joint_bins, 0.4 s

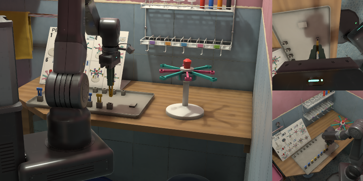R joints -55 22 108 0 49 98, 319 259 122, 0 1 -100, -69 -73 0, 7. Torso joints 421. Base. Camera -300 -1208 609, 43 85 -31, 90 -45 1

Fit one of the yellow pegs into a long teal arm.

163 97 113 126 171 137 1 128 128 128 128
